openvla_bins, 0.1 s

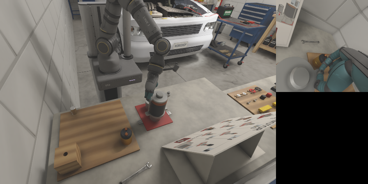R 52 29 566, -4 74 67, -45 58 -68, 1, tips 13 30 91, 16 48 93, 5 38 53. Base. Camera 1379, 4 -74 -67

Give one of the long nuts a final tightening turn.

128 128 128 127 129 128 0 128 128 128 128 128 128 128 128 128 128 128 128
